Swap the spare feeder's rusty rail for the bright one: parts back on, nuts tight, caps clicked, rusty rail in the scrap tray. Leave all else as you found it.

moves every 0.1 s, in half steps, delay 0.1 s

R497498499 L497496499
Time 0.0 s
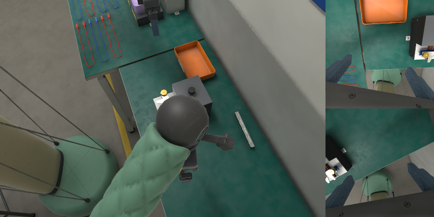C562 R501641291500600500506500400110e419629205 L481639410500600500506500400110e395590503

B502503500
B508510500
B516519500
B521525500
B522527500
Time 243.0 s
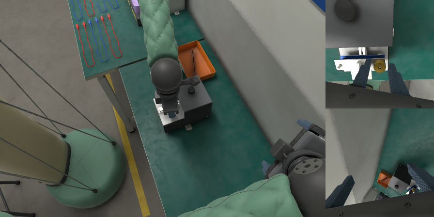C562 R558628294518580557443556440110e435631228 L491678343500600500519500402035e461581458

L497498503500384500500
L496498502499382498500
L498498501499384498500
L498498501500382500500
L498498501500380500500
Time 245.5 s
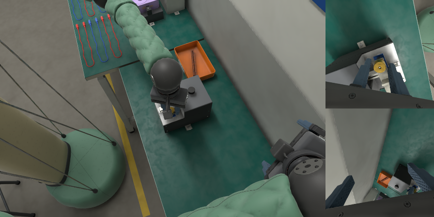C562 R558628294518580557443556440110e435631228 L492678343500600500403500526031e429634453

hold
hold
L498496501500518500500
L498496501500546500500e527470506
L498496501500574500500
L498496501500592500500
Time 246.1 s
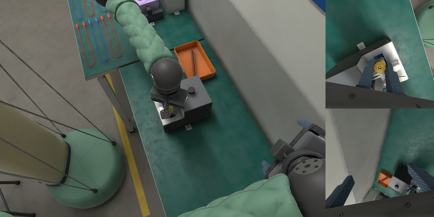C562 R558628294518580557443556440110e435631228 L492678343500600500408500540023e431631454

L498496501500606500500
L496496502500608500500
L496498502500608500500
L496498502500610500500
L496498502500610500500
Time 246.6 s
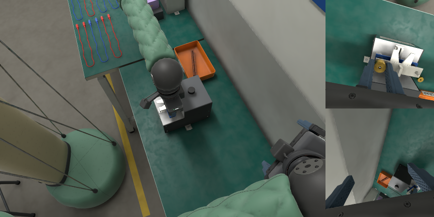C562 R558628294518580557443556440110e435630228 L492678343500600500475500597023e440619458

L496498502500608500500
L496498502500608500500
L496498502500610500500
L497498503500608500500
L497498503500608500500
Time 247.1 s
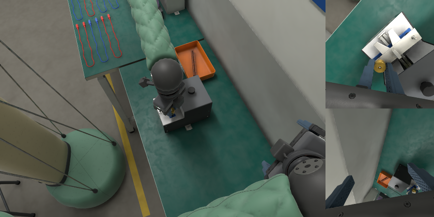C562 R558628294518580557443556440110e435631228 L492678342500600500566500575023e448606460

L497498503500608500500
L497498503500610500500
L497498503500610500500
L499498503500608500500
L499498503500608500500
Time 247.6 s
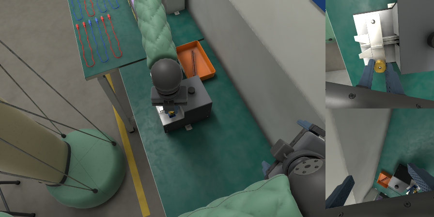C562 R558628294518580557443556440110e435631228 L492678342500600500599500488023e454595460

L499498503500608500500
L499498503500610500500
L499498503500610500500
L499498503500608500500
L499498503500608500500
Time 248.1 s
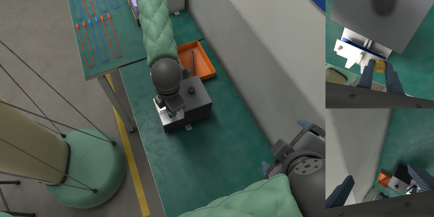C562 R558628294518580557443556440110e435631228 L491679343500600500546500411023e459584459

L499498503500608500500
L499498503500610500500e520464481
L499498503500600500500
L498498501500586500500
L498498501500556500500
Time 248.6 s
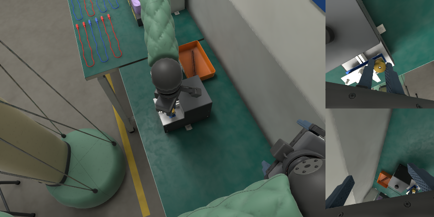C562 R558628294518580557443556440110e435631228 L491679343500600500454500411023e464574456

L498498501500528500500
hold
hold
L498498501499500498512
hold
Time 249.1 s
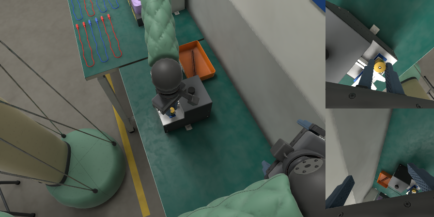C562 R558628294518580557443556440110e435631228 L491679343500600500433500426023e465572455

hold
hold
L498496501500492500500
L498496501500466500500
L499496503500436500500
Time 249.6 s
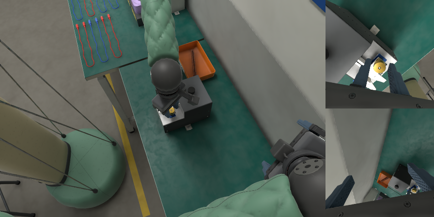C562 R558628294518580557443556440110e435631228 L492679342500600500436500423035e465572456

L497498503500408500500
L497498503500392500500
L496498502500384500500
L498496501500380500500
L496498502500382500500
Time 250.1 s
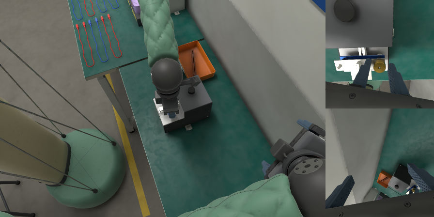C562 R558628294518580557443556440110e435631228 L492678343500600500518500402035e461580458

L498498501500382500500
L499498503499380498500
L496496502499382498500e482542499
L496496502500382500500
L498496501500382500500
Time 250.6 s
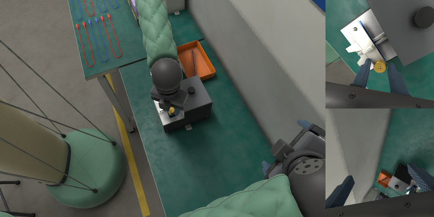C562 R558628294518580557443556440110e435631228 L492678343500600500595500468035e456591460

L496500502500382500500
L499498503502382499500
L499498503502384499500
L498496501499384498500
L496498502499382498500
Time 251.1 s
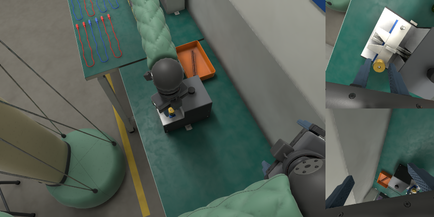C562 R558628294518580557443556440110e435631228 L492678343500600500574500567035e450603460

L497498503500384500500
L498498501500384500500
L498496501500380500500
L498496501502380499500
L496498502502384499500
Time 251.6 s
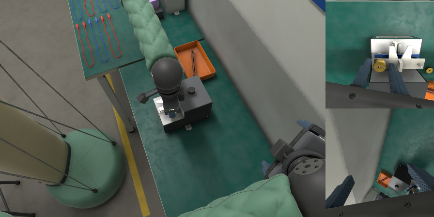C562 R558628294518580557443556440110e435631228 L492678343499600500478500598035e442617459

L496498502502384499500
L496498502500384500500
L498496501499400498500
L498498501502424499500e482532477
L498498501502456499500
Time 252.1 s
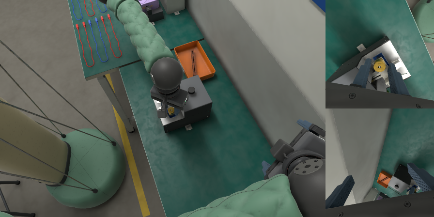C562 R558628294518580557443556440110e435631228 L491678343500600500408500538035e432631454

hold
hold
L499498503500502500465
hold
L496496502
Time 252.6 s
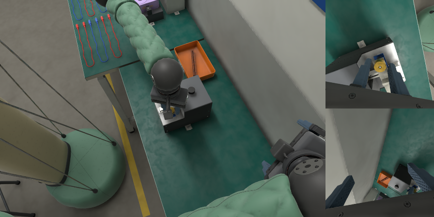C562 R558628294518580557443556440110e435631228 L492678343500600501403499526035e431633453

hold
hold
L498496501499516498500
L498496501499544498500
L498496501500574500500
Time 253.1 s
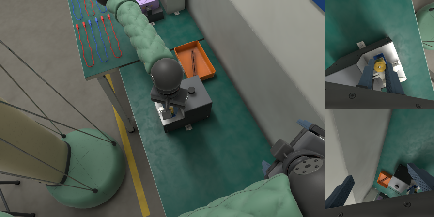C562 R558628294518580557443556440110e435631228 L492678343500600500406500534023e431632453

L498496501500594500500
L498496501500604500500
L496496502500610500500
L496496502500608500500
L496496502500608500500
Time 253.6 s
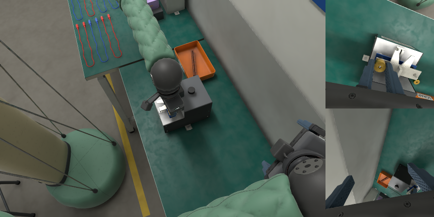C562 R558628294518580557443556440110e435631228 L492678343500600500466500594022e439621458

L496496502500610500500
L496496502500610500500
L496496502500610500500
L496496502500608500500
L497496503500608500500
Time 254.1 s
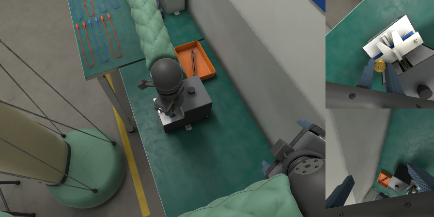C562 R558628294518580557443556440110e435631228 L492678342501600500558500582022e447608460

L497496503500610500500
L497496503500608500500
L497496503500610500500
L497496503500610500500
L497496503500610500500
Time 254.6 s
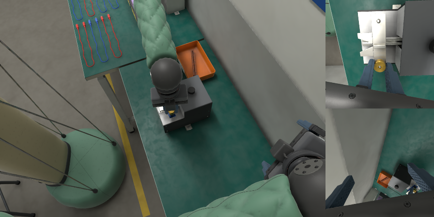C562 R558628294518580557443556440110e435631228 L492678342500600499600500498022e453597461

L499496503502610499500
L499496503502608499500
L499496503502610499500
L499496503500610500500
L499496503500610500500e523460482
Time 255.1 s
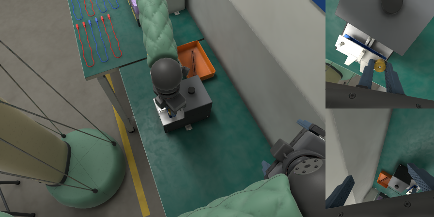C562 R558628294518580557443556440110e435631228 L491678342500600500554500416022e459586459

L499496503500610500500
L499498503500610500500
L499498503500610500500
L499498503499600498500
L499496503499586498500
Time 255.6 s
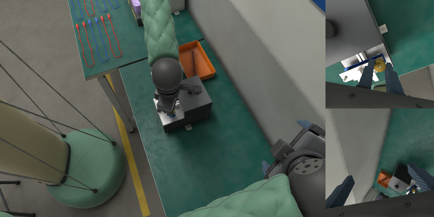C562 R558628294518580557443556440110e435631228 L491678343499600500461500408023e463576457

L498496501499558498500
L498496501500528500500
hold
hold
L498496501500500500513
hold
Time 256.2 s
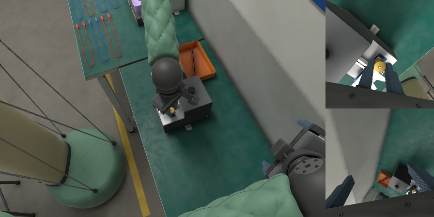C562 R558628294518580557443556440110e435631228 L491678343499600500433500426022e465572456

hold
hold
hold
L499498503499480498500
L499498503499450498500
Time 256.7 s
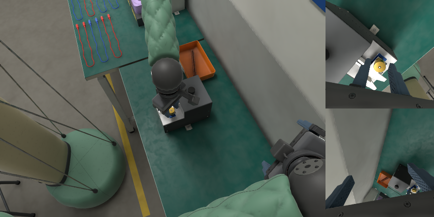C562 R558628294518580557443556440110e435631228 L492678343499600500434500425035e465572455

L496498502500420500500
L496498502500398500500
L496498502500388500500
L497498503500386500500
L499498503500382500500e487540499
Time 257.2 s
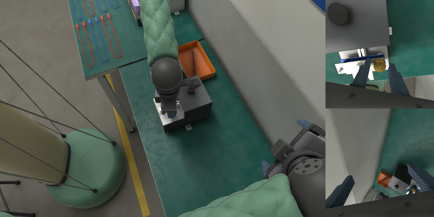C562 R558628294518580557443556440110e435631228 L491678343500600500509500400035e462579458

L499498503500382500500
L498498501500378500500
L498498501500378500500
L496498502500380500500
L496498502502378499500
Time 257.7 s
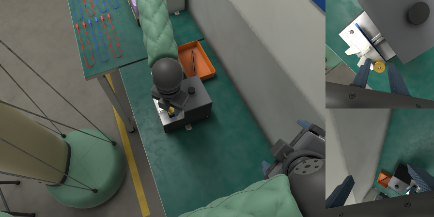C562 R558628294518580557443556440110e435631228 L492678343499600500591500459035e457589460

L498496501502378499500
L498498501499376498500
L496498502499380498500
L496498502500380500500
L498498501500378500500
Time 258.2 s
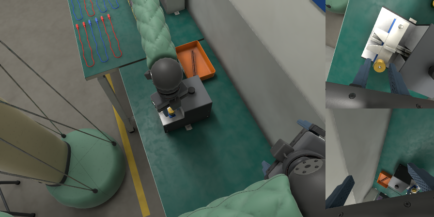C562 R558628294518580557443556440110e435631228 L492678343500600500578500562035e450602461

L499498503502380499500
L496498502502380499500
L496498502500380500500
L496498502500380500500
L498498501500378500500
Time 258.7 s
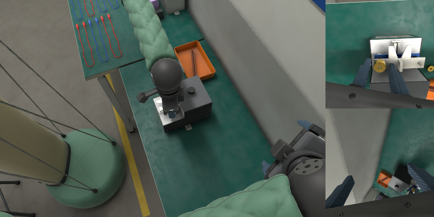C562 R558628294518580557443556440110e435631228 L492678343499600500481500598035e442616459

L498498501501380497500
L498498501502380499500e469552474
L496498502500386500500
L499498503500404500500
L498498501500430500500
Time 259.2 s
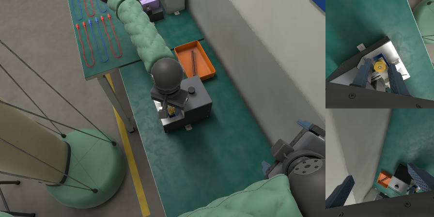C562 R558628294518580557443556440110e435631228 L492678343500600500406500533035e433630455

L498496501502464499500
hold
L499498503499500498500
hold
L497498503500500500500
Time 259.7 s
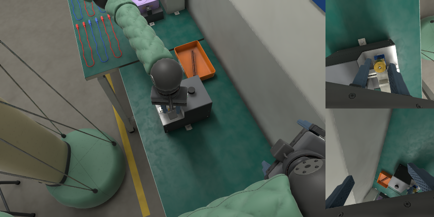C562 R558628294518580557443556440110e435631228 L492678343500600500401500510035e429635452

L496496502500500500465
hold
hold
hold
L498496501500512500500
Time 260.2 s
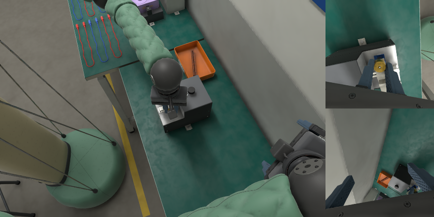C562 R558628294518580557443556440110e435631228 L492678343500600500401500510023e429635452

L498496501500538500500
L498496501500568500500
L498496501500590500500
L498496501500602500500
L498496501500608500500
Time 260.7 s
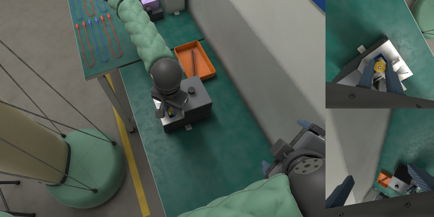C562 R558628294518580557443556440110e435631228 L492678343500600500419500558023e434629455

L498496501500608500500
L498496501500608500500
L498496501500608500500
L498496501500608500500
L498496501500608500500
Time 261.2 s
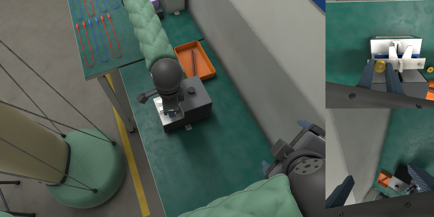C562 R558628294518580557443556440110e435631228 L492678343500600500500500600023e443616459

L498496501500608500500
L498496501500610500500
L499496503500608500500
L499496503500608500500
L499496503500606500500
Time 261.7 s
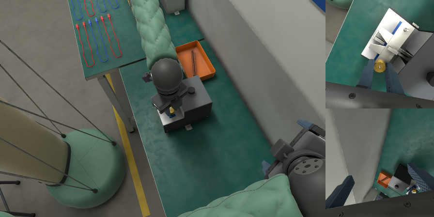C562 R558628294518580557443556440110e435631228 L492678343500600500582500557023e450603460

L498496501500608500500e527454493
L498496501500608500500
L498496501500608500500
L499496503500606500500
L499496503500606500500
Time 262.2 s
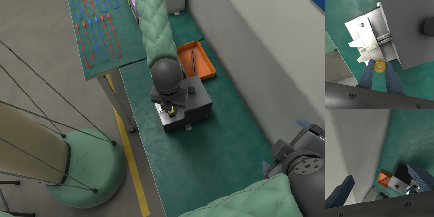C562 R558628294518580557443556440110e435631228 L492678343500600500594500465023e456592460

L499496503500600500500
L499496503500592500500
L498496501500576500500
L498496501500566500500
L498496501500562500500
